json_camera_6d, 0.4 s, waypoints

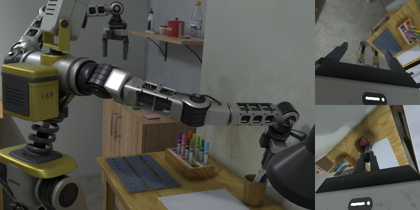R 366 199 1306, -15 82 55, -1 55 -83, 14. L -195 -225 1759, -6 97 23, 81 18 -55, 110. Base. Camera 1400, 6 -97 -23
{"right": {"position": [0.366, 0.199, 1.306], "rotation": [0.989, 0.130, 0.072, -0.013, 0.555, -0.832], "gripper": 0.014}, "left": {"position": [-0.195, -0.225, 1.759], "rotation": [0.580, -0.158, 0.799, 0.813, 0.180, -0.554], "gripper": 0.110}, "base": [0.000, 0.000, 0.000]}

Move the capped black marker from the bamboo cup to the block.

{"right": {"position": [0.354, 0.156, 1.310], "rotation": [0.992, 0.107, 0.071, 0.005, 0.524, -0.852], "gripper": 0.000}, "left": {"position": [-0.195, -0.225, 1.759], "rotation": [0.580, -0.157, 0.799, 0.813, 0.179, -0.554], "gripper": 0.110}, "base": [0.000, 0.000, 0.000]}
